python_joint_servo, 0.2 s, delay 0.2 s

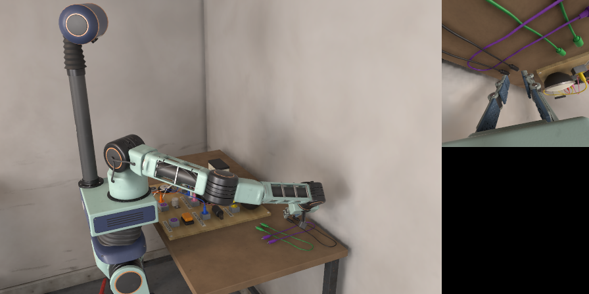R joints 57 96 76 61 141 -65 -89, 643 -88 45, 19 71 -68, -97 25 0, 34. Torso joints 452. Base. Camera -200 -1309 873, 38 86 -35, 91 -41 -1
arm.servo_j([0.997, 1.684, 1.320, 1.067, 2.464, -1.138, -1.552])
arm.gripper.move(0.034)
torso.move(0.452)
base.move(0.000, 0.000, 0.000)

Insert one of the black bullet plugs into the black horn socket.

arm.servo_j([0.998, 1.673, 1.283, 1.113, 2.427, -1.078, -1.501])
arm.gripper.move(0.030)
